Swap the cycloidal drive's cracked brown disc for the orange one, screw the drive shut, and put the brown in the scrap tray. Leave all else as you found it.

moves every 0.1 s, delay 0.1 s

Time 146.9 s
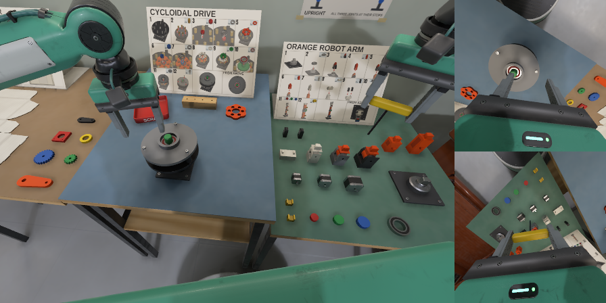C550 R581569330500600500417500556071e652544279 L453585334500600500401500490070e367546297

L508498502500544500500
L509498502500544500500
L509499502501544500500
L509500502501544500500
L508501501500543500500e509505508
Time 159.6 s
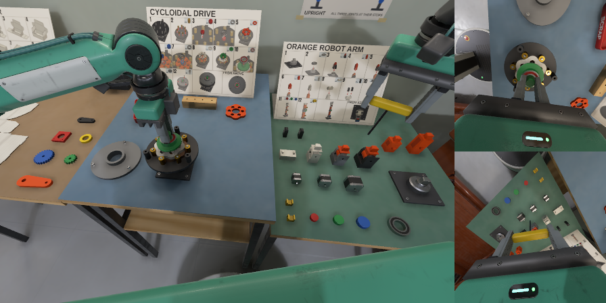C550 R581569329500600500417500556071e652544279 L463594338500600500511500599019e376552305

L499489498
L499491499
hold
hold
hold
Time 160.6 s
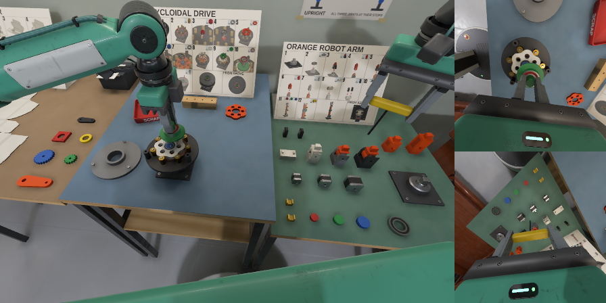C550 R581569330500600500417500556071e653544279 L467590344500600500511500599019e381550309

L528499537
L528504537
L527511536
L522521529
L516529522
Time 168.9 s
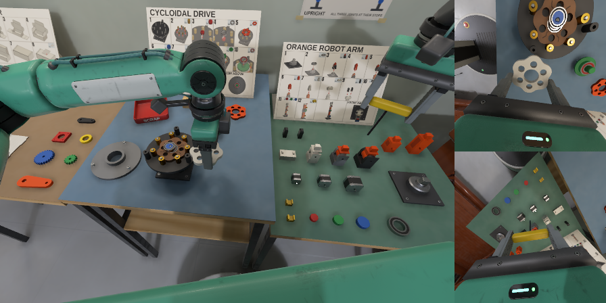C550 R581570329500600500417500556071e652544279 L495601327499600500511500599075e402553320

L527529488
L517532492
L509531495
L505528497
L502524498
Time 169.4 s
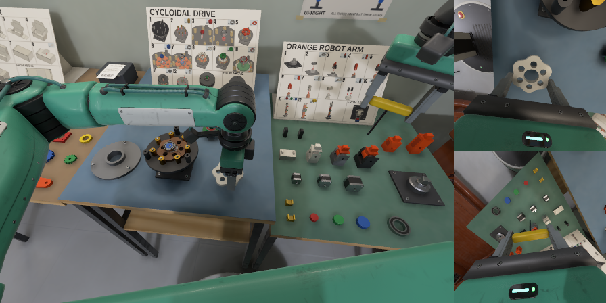C550 R581570329500600500417500556071e652544279 L505616323500600500511500599075e410561323

L500519499
L500514499
L500509499
L499505499e500501500
Le499499500
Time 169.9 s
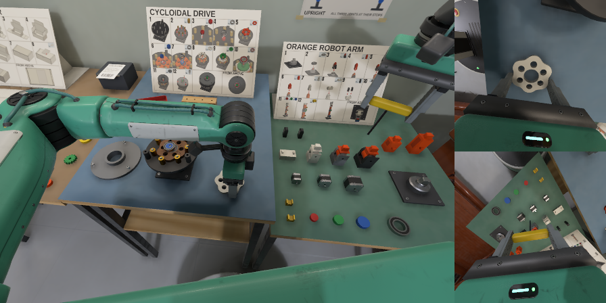C550 R581570329500600500417500556071e652544279 L505625323500600500511500599075e411567323

L499501499500500500514
L499501499500500500511
hold
hold
hold
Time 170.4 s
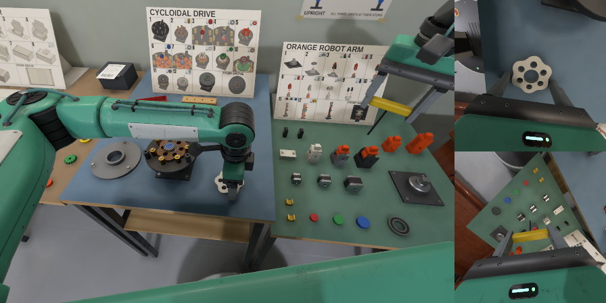C550 R581570330500600500417500556071e652544279 L505626323500600500511500599086e411567323

hold
L499492499
L499483499
L497468500
L494457501
L486451504
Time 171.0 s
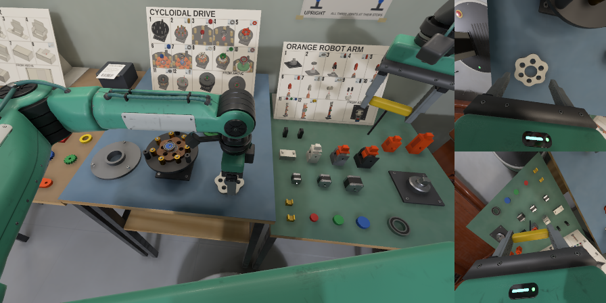C550 R581570329500600500417500556071e652544279 L504615323500600500511500599086e411563323

L477453507500500500460e479473493
L467461510500500500460
L459470513500500500462
L454481515
L453489515
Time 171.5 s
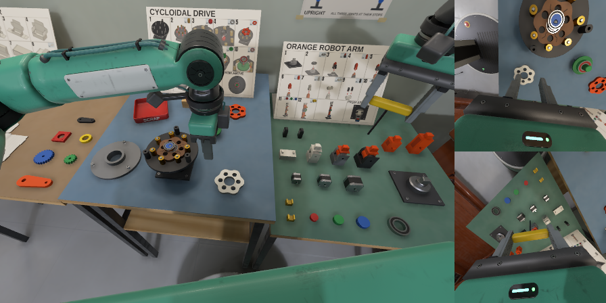C550 R581569329500600500417500556071e652544279 L488594329500600500511500599039e397551318

L457495514
L461499513
L467504511
L472506508e481504487
L480509506e485505490
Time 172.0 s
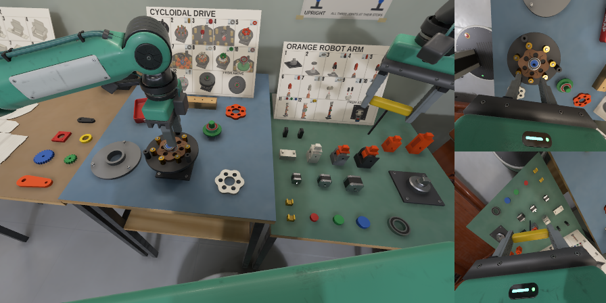C550 R581569330500600500417500556071e652544279 L467594337500600500511500599039e380552308

L488510503e491506494
L494509501e495506497
L498506500e500503500
hold
hold
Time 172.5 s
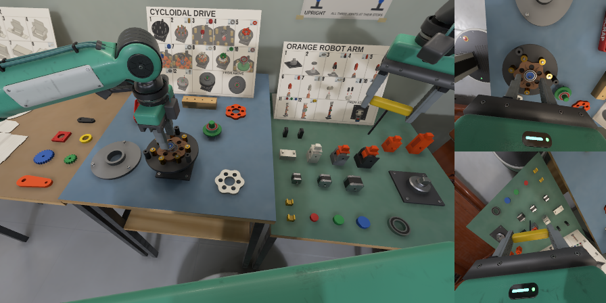C550 R581569330500600500417500556071e652544279 L462599339500600500511500599039e375554305

hold
L499504499
L499508499
L499511498
L499512498
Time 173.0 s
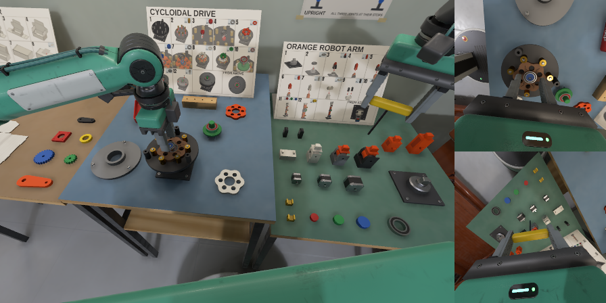C550 R581569330500600500417500556071e652544279 L462601339500600500511500599039e375555305

L499509499
L499505500
hold
hold
L499500498500500500461
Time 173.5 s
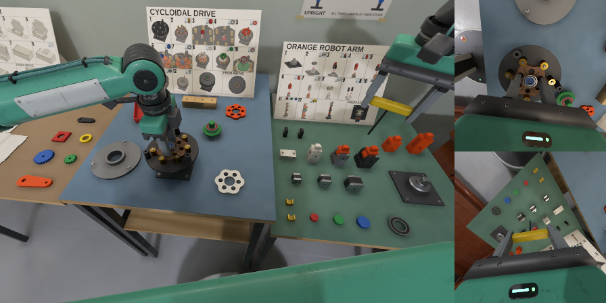C550 R581569330500600500417500556071e652544279 L462605339500600500511500599039e375558305

hold
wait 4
L500498499
L500496499
L499494499
L499493499
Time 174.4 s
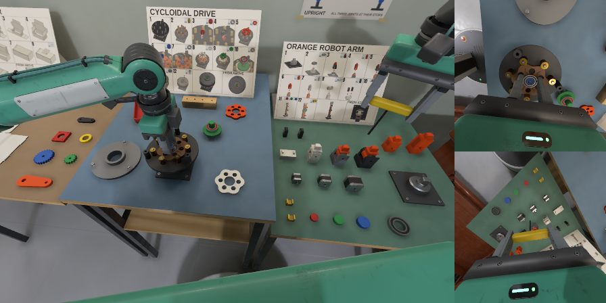C550 R581569330500600500417500556071e652544279 L462604338500600500511500599029e375557305

L499492499
L499491499
L499491499
L500491499
L500493499
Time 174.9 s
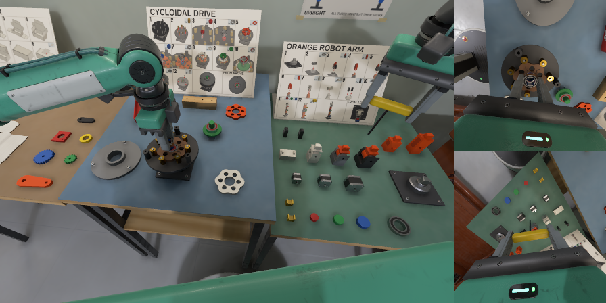C550 R581569330500600500417500556071e652544279 L462600338500600500511500599029e375556305

L499495499
L499497499
hold
hold
L498499505
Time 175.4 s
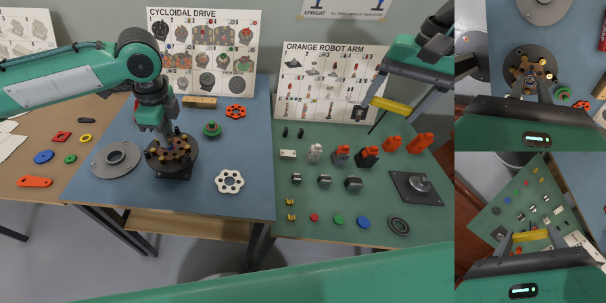C550 R581569330500600500417500556071e652544279 L462598339500600500511500599029e375555305

L497499513
L496499524
L495500535e508498506
L494500543
L493501546
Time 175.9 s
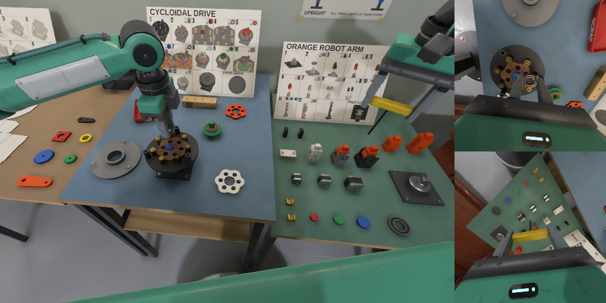C550 R581569330500600500417500556071e652544279 L461598352500600499511501599029e379554308

L493507546
L493514543
L493522536
L495528528e511511507
L496530519
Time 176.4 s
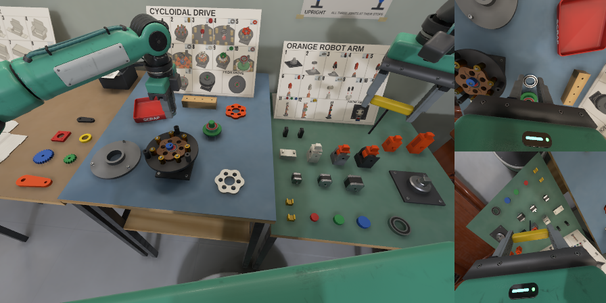C550 R581569329500600500417500556071e652544279 L458604373500600499511501599029e386557313

L498529511
L498526506
L499523503
L499518500
L500514499
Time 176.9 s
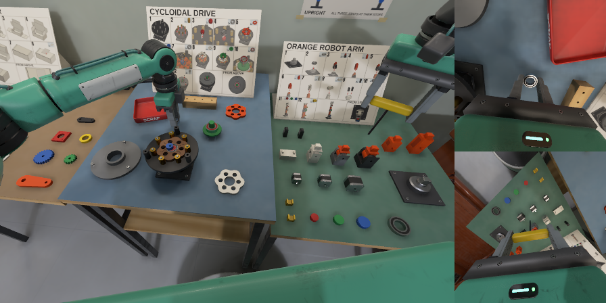C550 R581569329500600500417500556071e652544279 L457621380500600500511500599029e389566314

L499508499
L499505499
hold
L500500499500500499515
L500499499500500499510
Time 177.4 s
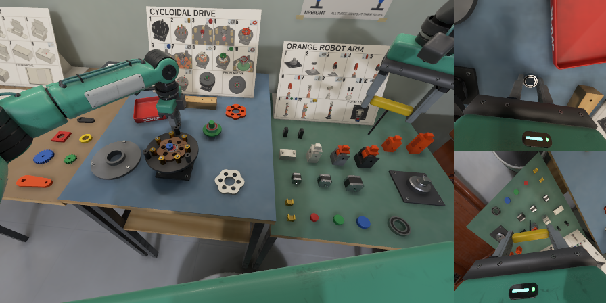C550 R581569329500600500417500556071e652544279 L457625380500600500511500599029e389567314

hold
hold
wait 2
L499492498
L499483498
L500469498e500482501
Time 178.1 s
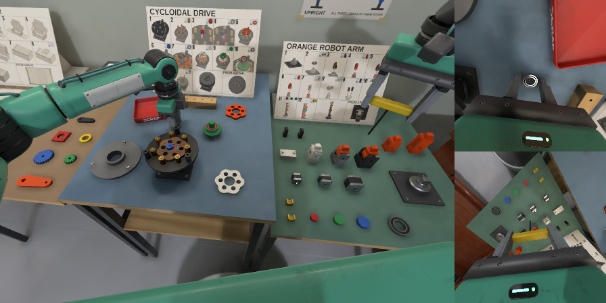C550 R581569329500600500417500556071e652544279 L457624380501600500511500599039e389567314

L500458496
L502452488
L504453479500500500540
L505460468500500500540
L507470459500500500536
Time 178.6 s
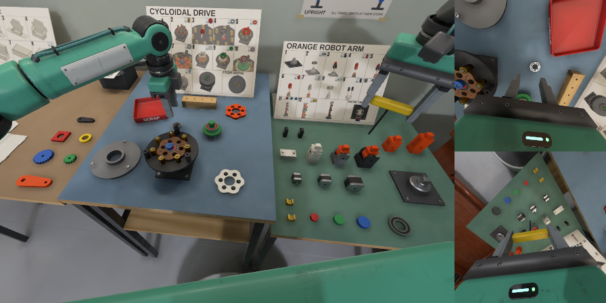C550 R581569329500600500417500556071e652544279 L458602375500600500511500599051e387556313

L509481453e488490492
L509490452e487493491
L508497455
L508501460
L506504467
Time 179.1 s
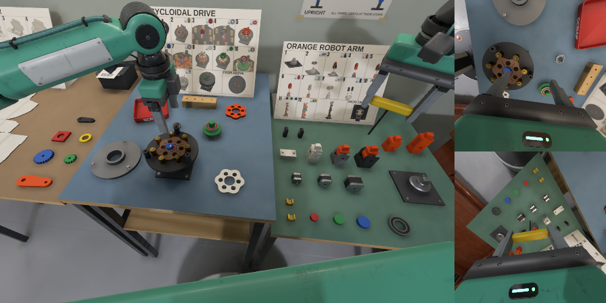C550 R581569329500600500417500556071e652544279 L462593351500600501511499599087e380551308

L505507472
L504510479
L502511487
L500509494
L499506498
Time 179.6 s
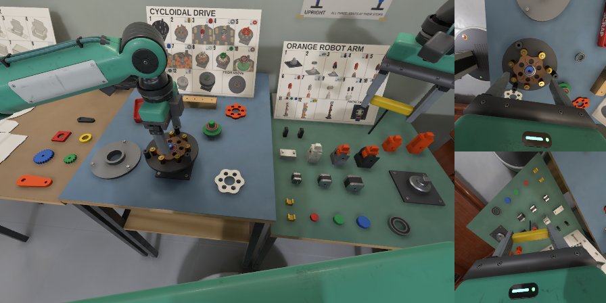C550 R581569330500600500417500556071e652544279 L465597339500600501511499599087e377554307

L499503499
hold
hold
L499505499
L499510499
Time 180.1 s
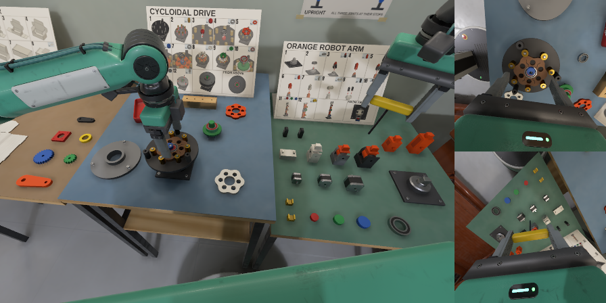C550 R581569330500600500417500556071e652544279 L465599338500600500511500599087e377556307

L499514499
L500515499
L500512499e502503501
L499506499
L499502499
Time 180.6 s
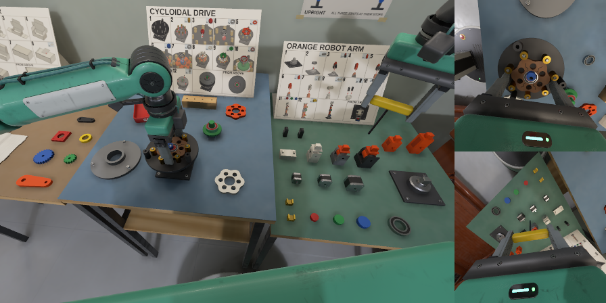C550 R581569330500600500417500556071e652544279 L465607338500600500511500599087e377558306

hold
hold
L499499499500500500460
L499499499500500500460
L499499499500500500460
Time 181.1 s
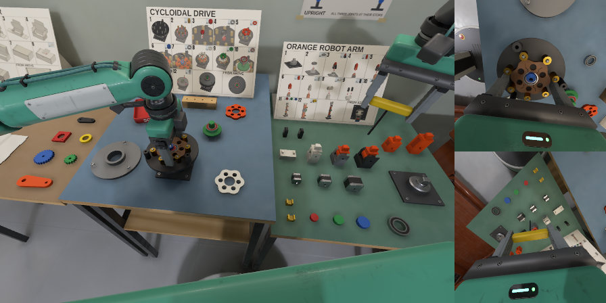C550 R581570330500600500417500556071e652544279 L465607338500600500511500599082e377559307

L499499499500500500490
L499499499500500500490
L500499499500500500490
hold
hold
hold
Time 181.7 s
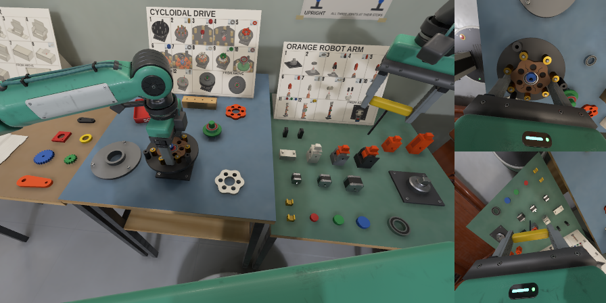C550 R581569330500600500417500556071e652544279 L465607338500600500511500599081e377559307

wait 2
L499498499
L499496499
L499494499
L499493499
L499493499
L499491499
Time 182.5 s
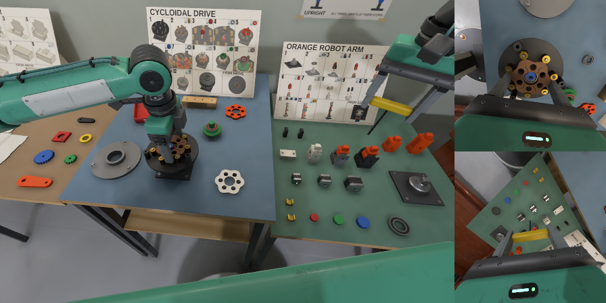C550 R581569330500600500417500556071e652544279 L465604338500600500511500599081e377557307

L499488499
L499486499
L500488499
L500491499
L499495499
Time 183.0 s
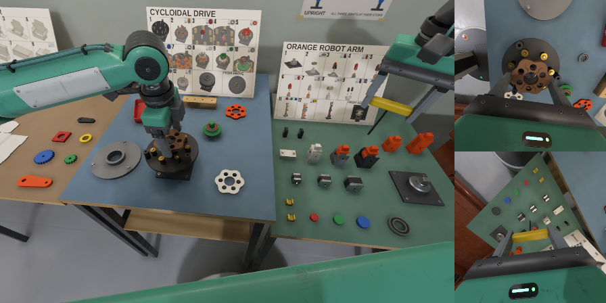C550 R581569330500600500417500556071e652544279 L465599338500600500511500599081e377555307

hold
L499499498
hold
hold
hold
L496499505500501500500
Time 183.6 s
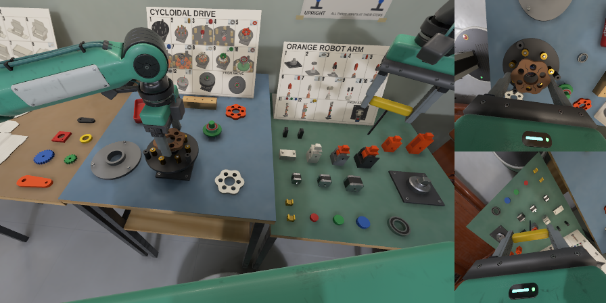C550 R581569330500600500417500556071e652544279 L465598338500600500511500599081e377554307

L492499513500502500500
L485500524500504500500
L479500534501507500500
L475500540501508500500
L474501542501508500500e500499500
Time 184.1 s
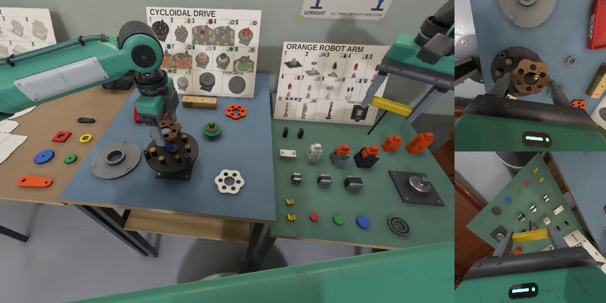C550 R581569330500600500417500556071e652544279 L459598349500600500518500598081e376555306

L474501544501508500500e504499503
L474501545501509500500e507500505
L474503544501509500500e510500507
Re499497501 L474504543501508500500
L475506542501508500500
